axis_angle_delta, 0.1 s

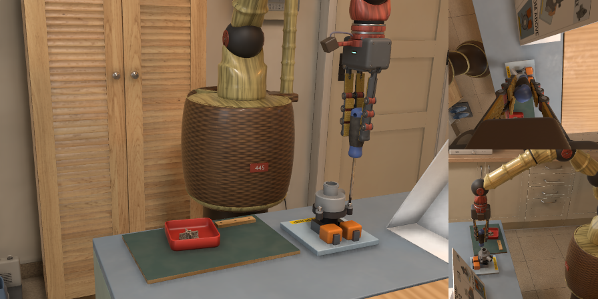R 693 2 239, -2 0 -100, 100 0 -2, 31. Base. Camera 1520 -568 445, -91 32 -26, 32 95 2

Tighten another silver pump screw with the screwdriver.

position: 0.2 0.0 -0.4; rotation: 0.01 -0.01 -1.00 28.3; gripper: 2.1
base: 0.0 0.0 0.0
